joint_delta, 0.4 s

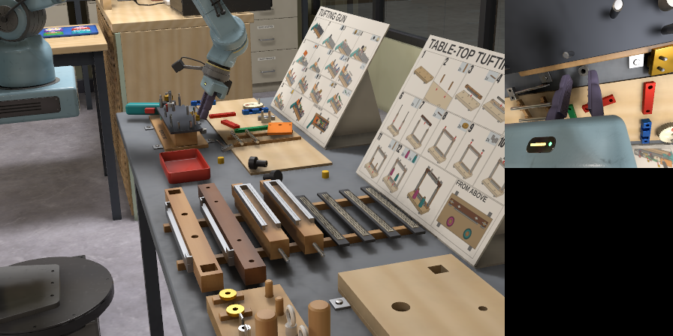R joints 25 55 -5 93 -26 62 -39, 474 -261 802, -41 0 -91, 0 100 0, 26. Torso joints 521. Base. Camera 188 -1858 1218, 23 91 -33, 96 -26 -4

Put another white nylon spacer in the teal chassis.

R501539501487508470515484
